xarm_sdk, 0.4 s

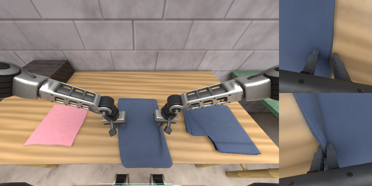R 340 -113 816, 0 16 -99, 0 99 16, 8. L 334 114 815, 1 -11 -99, -1 99 -11, 32. Base. Head 0 48. Camera 118 0 1335, 67 0 -74, 0 -100 0
right.set_servo_cartesian([340.1, -113.5, 815.7, 170.8, -0.2, -179.7])
right.set_gripper_position(60)
left.set_servo_cartesian([334.1, 113.9, 814.7, -173.8, 0.4, -179.6])
left.set_gripper_position(249)
base.move(0.0, 0.0, 0.0)
head.move(0.1, 48.1)

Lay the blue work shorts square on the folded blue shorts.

right.set_servo_cartesian([340.2, -113.2, 811.9, 170.9, -0.2, -179.7])
right.set_gripper_position(37)
left.set_servo_cartesian([335.1, 108.8, 812.7, -171.9, -0.1, -179.6])
left.set_gripper_position(182)
base.move(0.0, -0.1, 0.0)
